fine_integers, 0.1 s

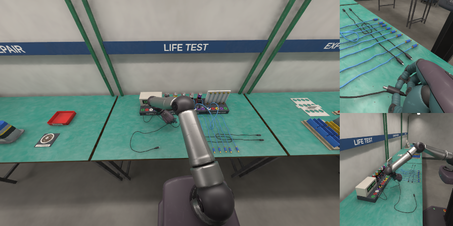R 589 97 72, 25 -41 -88, -85 -52 0, 1, tips 17 35 105, 18 58 107, 6 45 62, -11 43 56, -22 42 51. Base. Camera 22 147 786, 67 -2 -74, -3 -100 0
58899,9676,7191,24680,-13795,6325,146,1687,3507,10535,1848,5759,10708,623,4547,6203,-1054,4268,5566,-2198,4167,5103,0,0,0

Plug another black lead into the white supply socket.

58891,9802,7160,24662,-13770,6338,0,1590,4006,10335,1954,5307,10516,623,4549,6194,-1077,4296,5525,-2155,4163,5106,-7,3164,0
